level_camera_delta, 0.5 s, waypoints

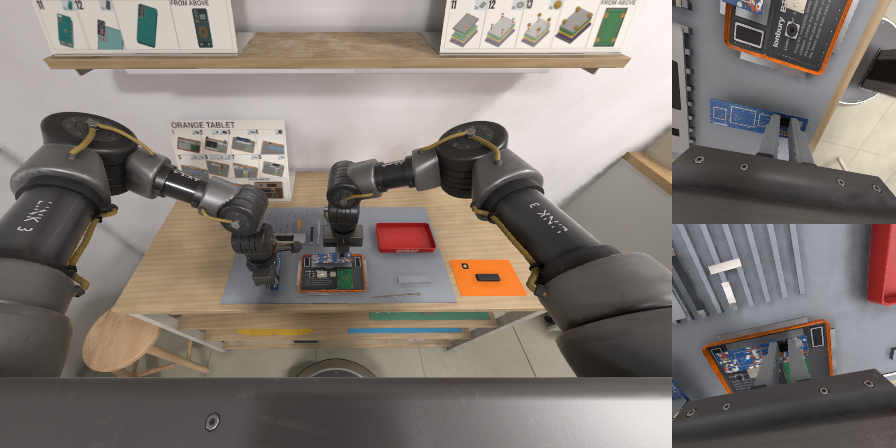R 19 616 363, 0 100 0, 100 0 1, 13. L -183 620 283, 0 100 1, 6 1 -100, 13. Base. Head 0 52. Camera 669, 0 79 61, 100 0 0

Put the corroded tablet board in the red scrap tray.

R565482521500500500496 L570501527500439500496 B500500500
